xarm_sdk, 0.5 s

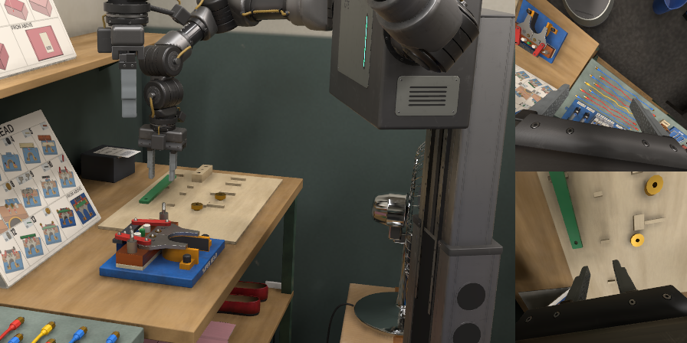R 488 -407 101, 3 -4 -100, -94 34 -4, 42. L 571 272 422, 0 0 -100, 0 100 0, 110. Base. Camera 580 1498 665, -17 -95 -28, -99 16 3
right.set_servo_cartesian([488.4, -406.7, 101.0, -177.8, -1.9, -109.8])
right.set_gripper_position(321)
left.set_servo_cartesian([571.4, 272.2, 421.6, -179.9, -0.1, 180.0])
left.set_gripper_position(850)
base.move(0.0, 0.0, 0.0)

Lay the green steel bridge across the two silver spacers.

right.set_servo_cartesian([483.9, -541.5, 82.1, -174.4, -2.8, -113.5])
left.set_servo_cartesian([571.6, 272.0, 421.5, -180.0, -0.1, 180.0])
